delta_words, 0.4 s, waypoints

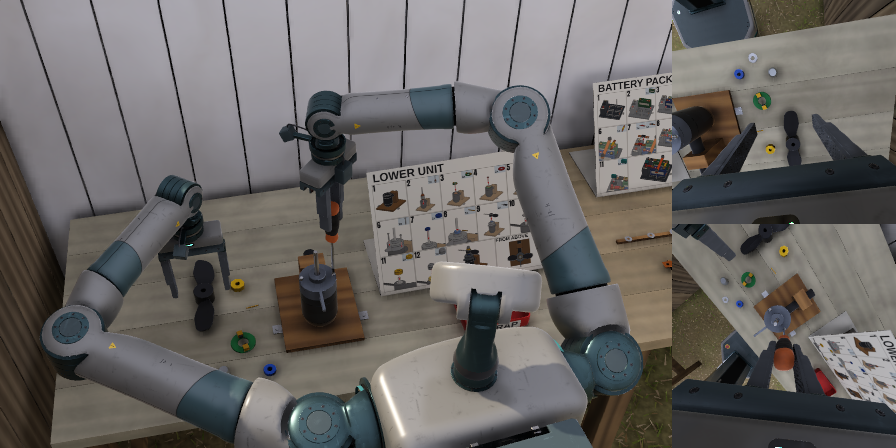R -45 1116 1150, 0 100 0, 55 0 83, 29. L -327 1259 1100, 0 100 0, -98 0 -18, 99. Camera 2287, -2 70 71, 100 3 0

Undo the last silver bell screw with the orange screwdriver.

R near 2 cw 60 close 29 L right 1 near 1 tipaway 0
